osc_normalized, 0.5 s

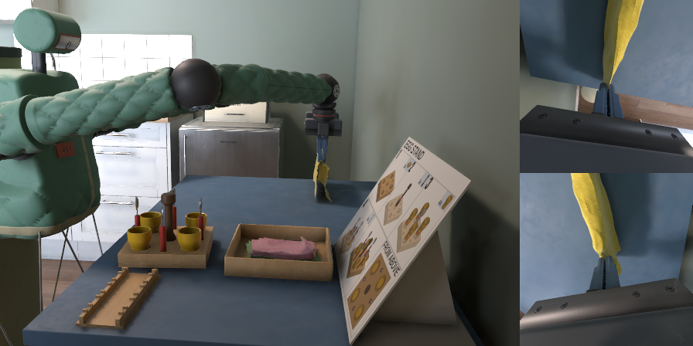R 858 240 132, 0 0 -100, 99 12 0, 2. L 835 436 133, 0 0 -100, -99 -12 0, 2. Base. Camera 994 -1276 419, -21 95 -22, 98 22 2

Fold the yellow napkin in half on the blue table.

[0.089, -0.366, 0.142, 0.000, 0.000, 0.000, 1.00, 0.085, -0.363, 0.139, 0.000, 0.000, 0.000, 1.00, 0.000, 0.000, 0.000]
